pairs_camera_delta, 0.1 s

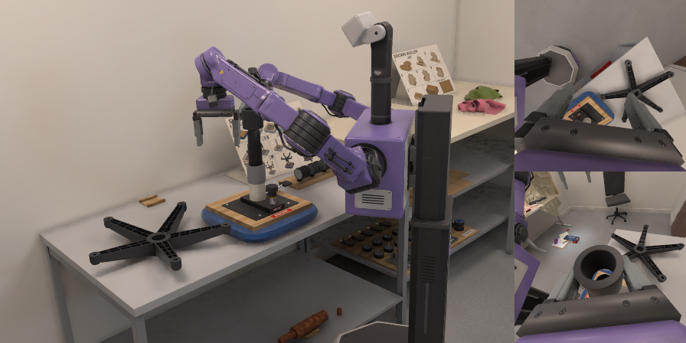R -17 -194 2018, -26 75 -61, -94 -6 33, 73. L -106 -84 1613, 6 94 34, -98 -1 18, 94. Base. Camera 1600, -6 -94 -34

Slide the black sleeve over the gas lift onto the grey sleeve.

R: position x=+0 y=+3 z=+1 rotation rx=+0.4 ry=+0.1 rz=-0.3 grip=-5 | L: position x=+0 y=+0 z=+0 | base forward=+0 left=+0 turn_left=+0.0
